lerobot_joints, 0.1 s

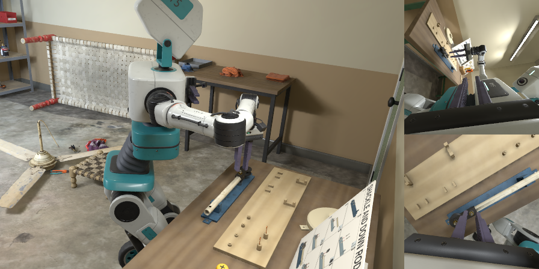R joints 100 60 -96 127 -84 89 144, 356 -232 85, 0 0 -100, -97 -23 0, 24. L joints -23 33 36 140 -44 82 -145, 232 149 240, 5 -100 0, -1 0 100, 24. Torso joints 293. Base. Camera -31 -1369 701, 18 91 -38, 98 -17 6
{"right_j1.pos": 100.4, "right_j2.pos": 59.9, "right_j3.pos": -96.2, "right_j4.pos": 127.2, "right_j5.pos": -84.2, "right_j6.pos": 89.4, "right_j7.pos": 143.6, "right_grip.pos": 19, "left_j1.pos": -23.2, "left_j2.pos": 33.5, "left_j3.pos": 36.4, "left_j4.pos": 139.7, "left_j5.pos": -44.4, "left_j6.pos": 81.8, "left_j7.pos": -145.0, "left_grip.pos": 18, "t1.pos": 292.6, "forward.pos": 0.0, "left.pos": 0.0, "turn_left.pos": 0.0}

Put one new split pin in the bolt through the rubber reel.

{"right_j1.pos": 101.3, "right_j2.pos": 60.9, "right_j3.pos": -95.0, "right_j4.pos": 129.9, "right_j5.pos": -86.3, "right_j6.pos": 91.5, "right_j7.pos": 128.3, "right_grip.pos": 19, "left_j1.pos": -23.9, "left_j2.pos": 32.8, "left_j3.pos": 35.9, "left_j4.pos": 139.4, "left_j5.pos": -45.1, "left_j6.pos": 82.4, "left_j7.pos": -146.1, "left_grip.pos": 18, "t1.pos": 298.8, "forward.pos": -0.1, "left.pos": 0.0, "turn_left.pos": 0.0}
